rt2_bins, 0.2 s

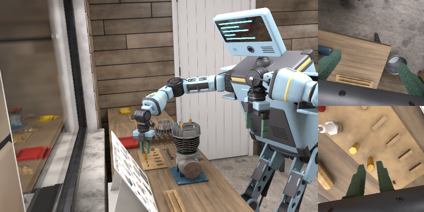R 569 -416 61, -1 0 -100, -64 77 1, 22. L 389 205 302, 0 -1 -100, 34 94 -1, 110. Base. Camera 1253 959 672, -49 -84 -23, -86 51 -6

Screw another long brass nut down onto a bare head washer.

0 128 128 119 126 128 128 203 128 128 128 128 128 128 0 128 128 128
